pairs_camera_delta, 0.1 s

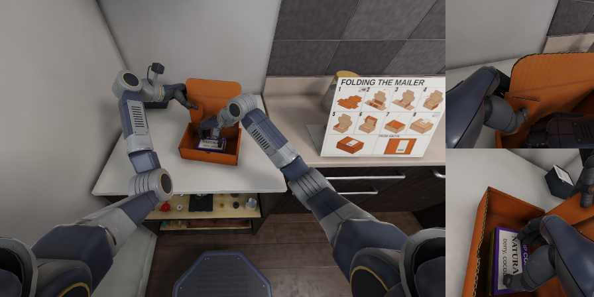R -48 -32 670, 0 62 78, -84 -43 34, 64, tips 15 5 124, 21 85 125, 4 84 125, -12 87 122, -27 89 109. L -103 -167 636, 71 52 47, -16 77 -62, 3, tips 16 -37 122, 22 -55 124, 4 -55 124, -12 -59 121, -28 -55 109. Base. Camera 554, 0 -63 -78

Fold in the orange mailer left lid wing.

R: position x=+2 y=+5 z=+6 rotation rx=+0.0 ry=-0.5 rz=+0.4 grip=-2 thumb thumb_x=+0 thumb_y=+4 thumb_z=+1 index index_x=+0 index_y=+0 index_z=+0 middle middle_x=+0 middle_y=+2 middle_z=+0 ring ring_x=+0 ring_y=+0 ring_z=+0 little little_x=+0 little_y=+0 little_z=+0 | L: position x=+0 y=+2 z=-5 rotation rx=-0.1 ry=+0.1 rz=+0.1 grip=+1 thumb thumb_x=+0 thumb_y=+1 thumb_z=-1 index index_x=-1 index_y=-2 index_z=-1 middle middle_x=+0 middle_y=-2 middle_z=-1 ring ring_x=+0 ring_y=-3 ring_z=+0 little little_x=+0 little_y=-5 little_z=+0 | base forward=+0 left=+0 turn_left=+0.0
